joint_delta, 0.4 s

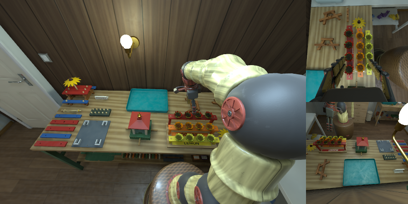R joints 23 -9 20 109 -19 60 97, 399 -239 361, -10 -27 -96, -94 35 0, 80. Torso joints 236. Base. Camera 49 162 927, 63 -24 -74, -35 -94 0

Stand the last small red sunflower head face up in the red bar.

R493470470495615556444500 B500500500
